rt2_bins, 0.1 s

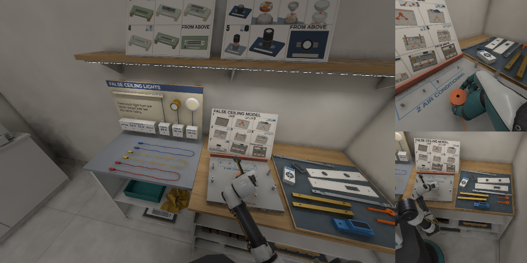R 431 -400 844, 56 1 -83, 1 -100 0, 23, tips 16 20 125, 16 73 126, 6 45 63, -10 43 56, -22 42 50. Base. Camera 91 -31 1469, 77 -25 -59, -30 -95 1

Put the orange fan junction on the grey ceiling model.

0 128 128 127 128 128 128 234 128 128 128 128 128 128 128 128 128 128 128 128 128 128 128 128 128 128
